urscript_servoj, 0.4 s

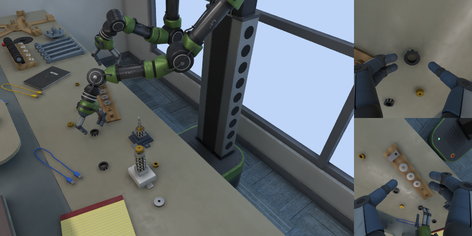R joints -2 -6 127 -28 -91 -142, 442 -260 172, 0 0 -100, -72 70 0, 63, tips 0 -41 140, 12 40 141, -12 39 141. L joints -27 30 55 -31 -57 -127, 650 -15 33, 0 0 -100, 97 26 0, 61, tips 0 40 138, 12 -38 139, -12 -39 139. Torso joints 636. Base. Camera 908 947 848, -46 -62 -63, -81 59 1
servoj([-0.0343, -0.1091, 2.2252, -0.4817, -1.5844, -2.4755]) # right
rq_move(128) # right
set_thumb([0.000, -0.041, 0.140]) # right
set_index([0.012, 0.040, 0.141]) # right
set_middle([-0.012, 0.039, 0.141]) # right
servoj([-0.4718, 0.5319, 0.9523, -0.5455, -0.9976, -2.2189]) # left
rq_move(132) # left
set_thumb([0.000, 0.040, 0.138]) # left
set_index([0.012, -0.038, 0.139]) # left
set_middle([-0.012, -0.039, 0.139]) # left
set_torso([0.636])
set_base([0.000, 0.000, 0.0000])

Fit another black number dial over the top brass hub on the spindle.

servoj([-0.0357, -0.1098, 2.2260, -0.4827, -1.5854, -2.4745]) # right
set_thumb([0.000, -0.040, 0.140]) # right
set_index([0.012, 0.040, 0.140]) # right
servoj([-0.4701, 0.5324, 0.9337, -0.5505, -0.9814, -2.2096]) # left
rq_move(145) # left
set_thumb([0.000, 0.035, 0.131]) # left
set_index([0.012, -0.033, 0.132]) # left
set_middle([-0.012, -0.034, 0.132]) # left
set_base([0.000, 0.000, -0.0003])
